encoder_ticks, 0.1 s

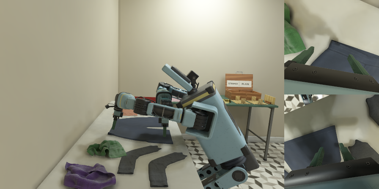R joints 140 -4 -96 111 -77 78 -79, 303 90 69, -1 -1 -100, -22 98 0, 50. L joints 132 9 -102 56 -90 82 -110, 691 102 78, 22 11 -97, 39 -92 -1, 110. Torso joints 313. Base. Camera 19 1419 597, 32 -93 -19, -94 -33 3
3635,1999,957,3313,1176,2934,1144,50,3552,2155,887,2687,1023,2982,794,110,313,0,0,2048

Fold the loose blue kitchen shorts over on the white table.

3634,1998,955,3312,1174,2933,1144,50,3550,2155,887,2685,1022,2979,791,110,313,0,0,2048
